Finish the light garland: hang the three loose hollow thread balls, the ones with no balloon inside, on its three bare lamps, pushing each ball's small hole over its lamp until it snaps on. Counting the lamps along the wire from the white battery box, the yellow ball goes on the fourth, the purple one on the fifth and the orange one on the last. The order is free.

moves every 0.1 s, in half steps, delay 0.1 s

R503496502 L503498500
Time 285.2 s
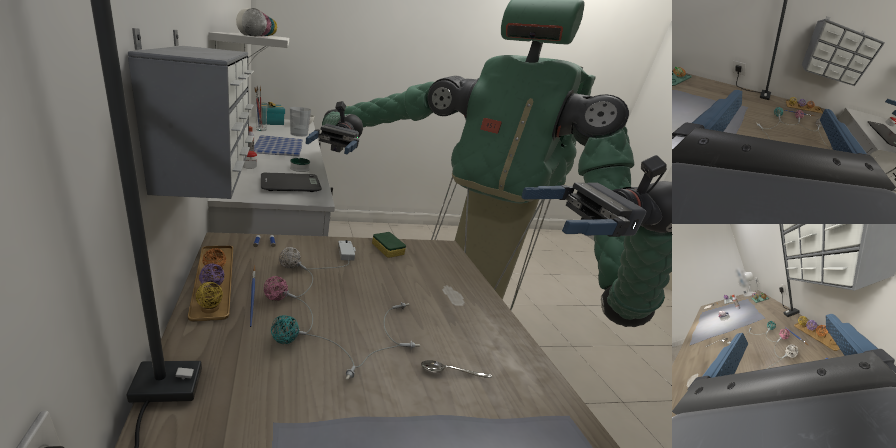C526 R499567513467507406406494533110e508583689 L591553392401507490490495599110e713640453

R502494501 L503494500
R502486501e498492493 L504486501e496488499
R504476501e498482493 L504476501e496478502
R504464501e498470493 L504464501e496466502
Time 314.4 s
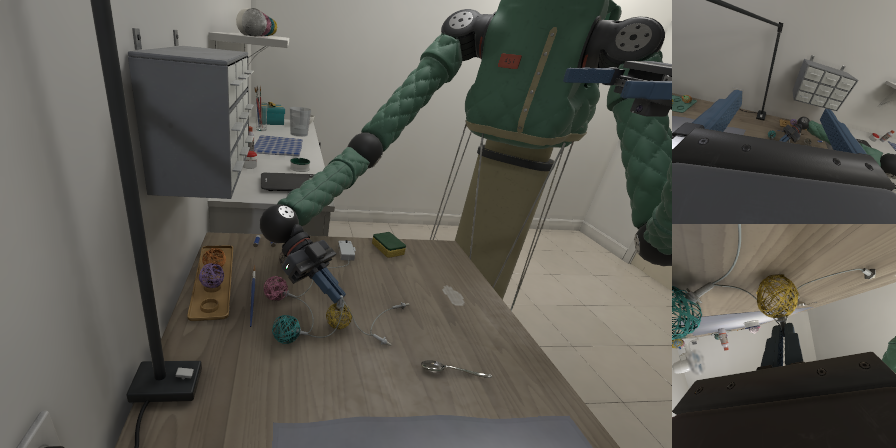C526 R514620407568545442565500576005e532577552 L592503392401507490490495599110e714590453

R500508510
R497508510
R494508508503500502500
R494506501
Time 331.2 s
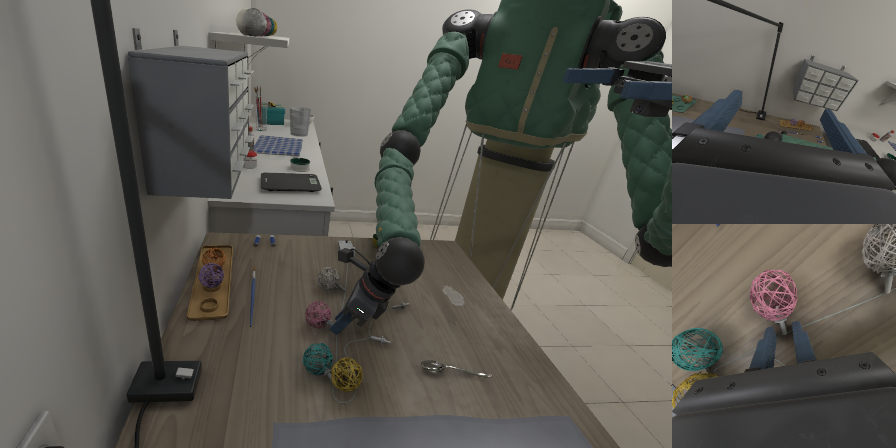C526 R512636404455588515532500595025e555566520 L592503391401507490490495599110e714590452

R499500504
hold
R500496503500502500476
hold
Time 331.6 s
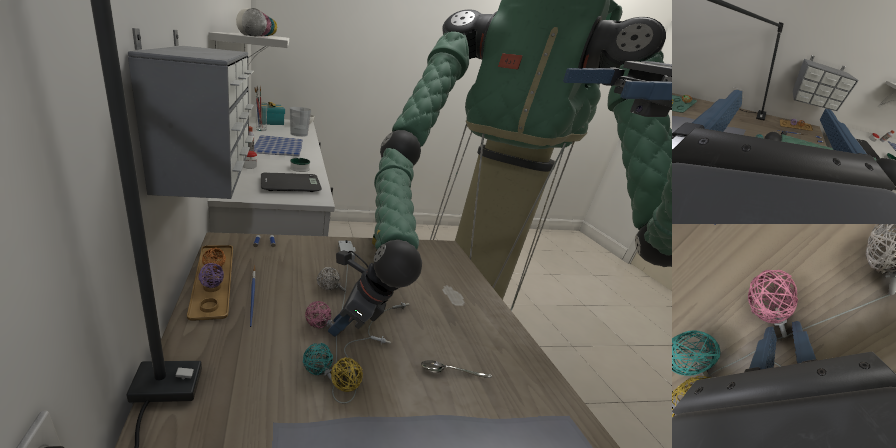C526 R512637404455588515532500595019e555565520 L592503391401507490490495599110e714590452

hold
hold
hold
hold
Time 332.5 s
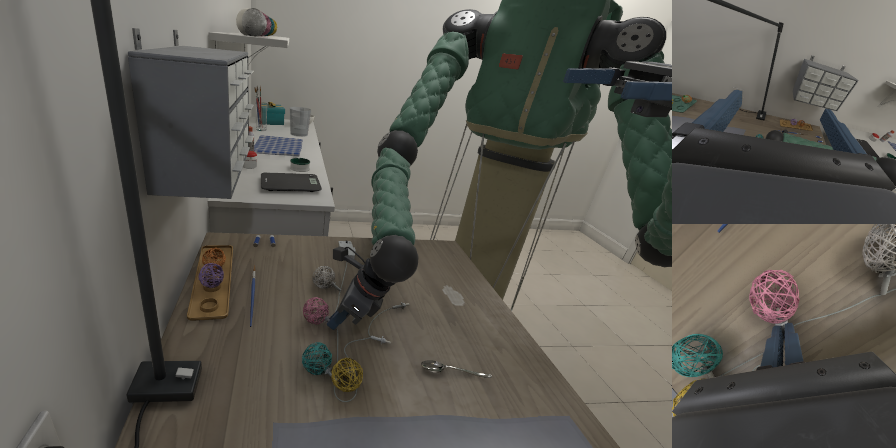C526 R508634406455588513528500596005e549568526 L592503391401507491490495599110e714590452

R445494533500480500500
R446496536499480502500
R452498541499480502500
R457498545500480500500
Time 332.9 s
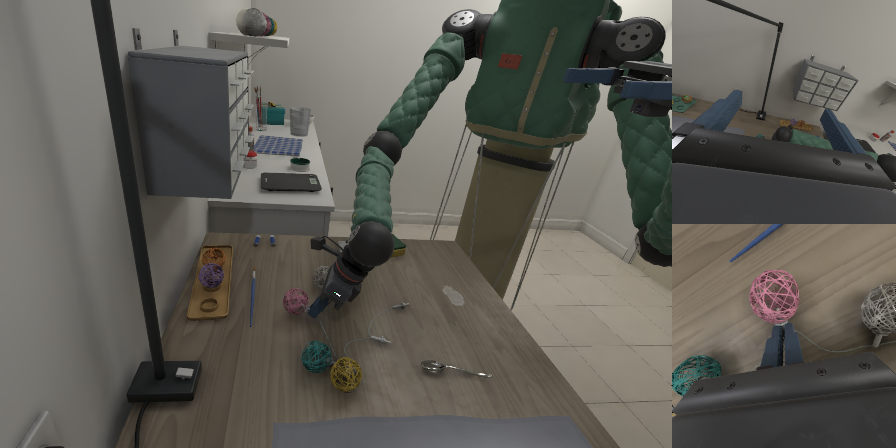C526 R497634413453588506514501599005e540572537 L592503391401507490490495599110e714590452

R458498546500480500500
R463500547500482500500
R470506538500486500500
R479510524500490500519
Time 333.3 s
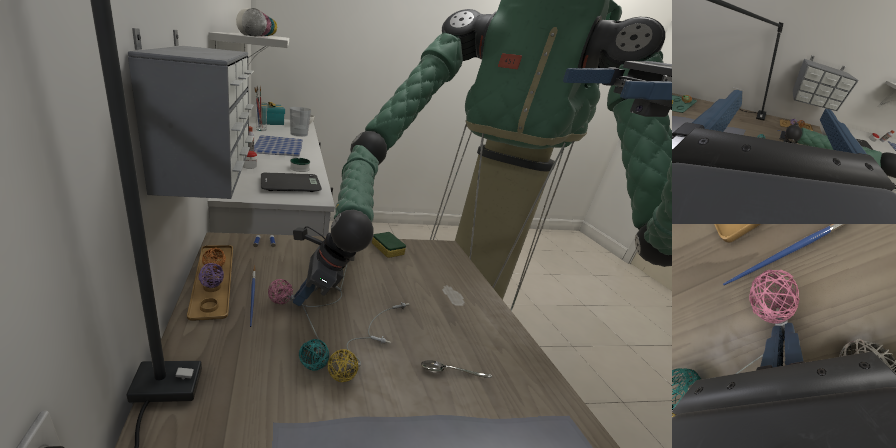C526 R488634422452588499499501600005e532575549 L592503391401507490490495599110e714590452

R490510513
hold
hold
hold
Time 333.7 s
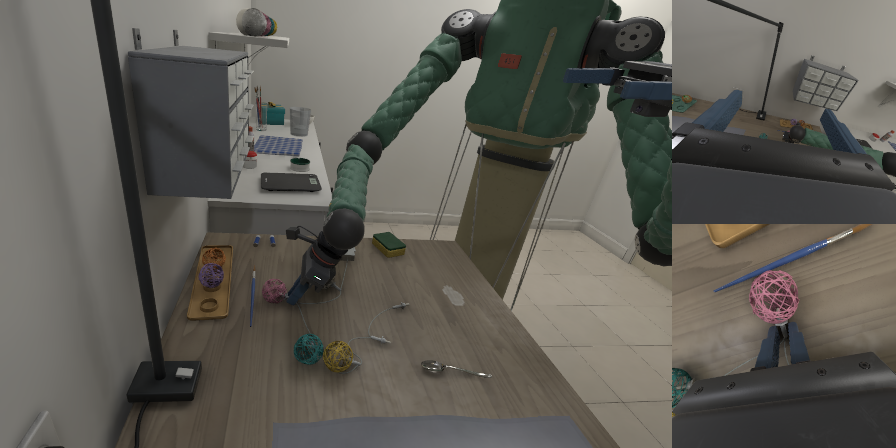C526 R486636424453588498496500600024e531575551 L592503391401507490490495599110e714590452

hold
R502492504
R515468504
R532444505498504499500
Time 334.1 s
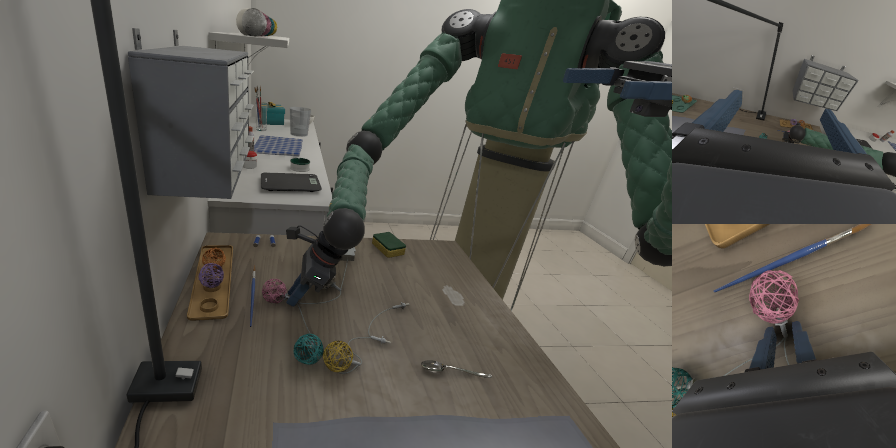C526 R487635425453588498496500600024e531575552 L592503391401507490490495599110e714590452

R550436511500510497500
R566442519500516497504
R580456531501522496500
R590470538499528494507
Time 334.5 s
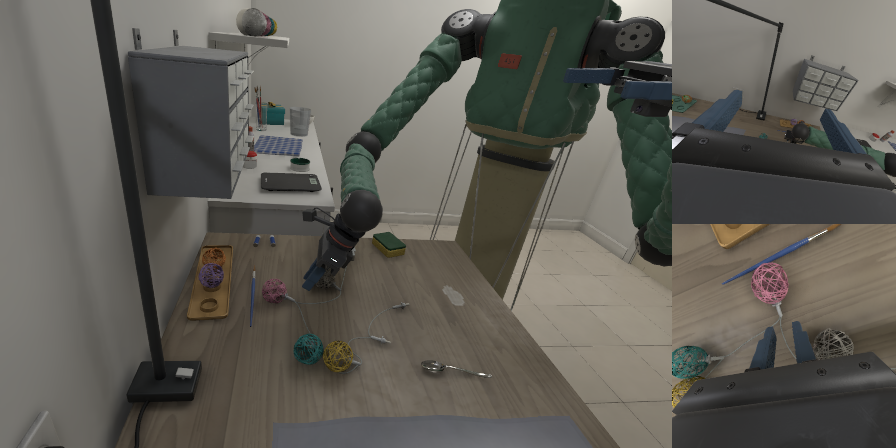C526 R499623427454589501505501600028e533578554 L592503391401507490490495599110e714590452

R594484542499534494500
R584496539499532494500
R554520532499526494500
R520542523501520496500
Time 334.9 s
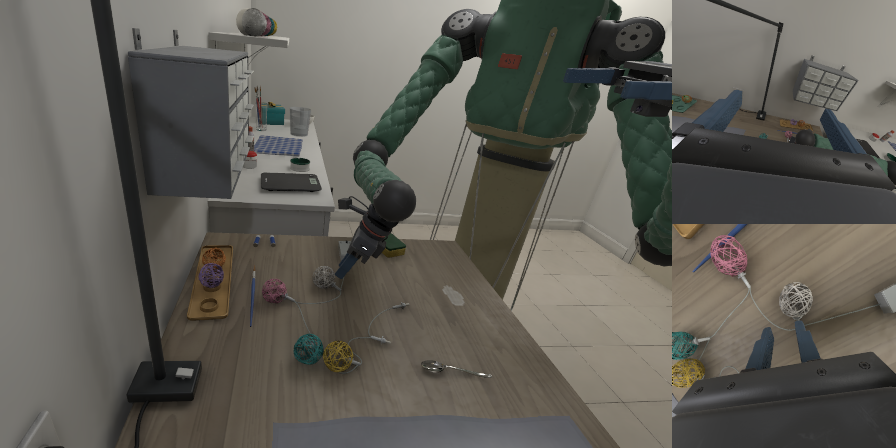C526 R517621435459591510527502596031e540586556 L592503391401507490490495599110e714590452

R503534512
R499512504501504498500
hold
hold
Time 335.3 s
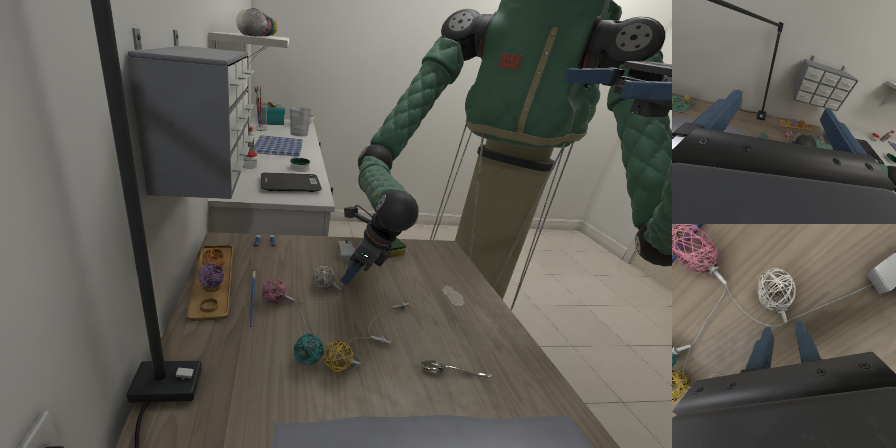C526 R518627437462591514534500594031e542587556 L592503391401507490490495599110e714590452

R494514508500498500494
R487532513500498500493
R484536513
R487526510
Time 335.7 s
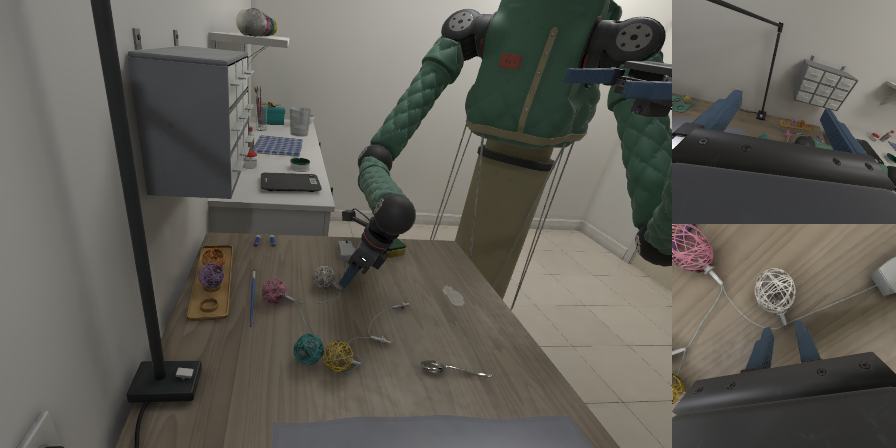C526 R517631438461591514533500594024e542588558 L592503391401507490490495599110e714590452

R491520505
R492518504
R495510503
hold
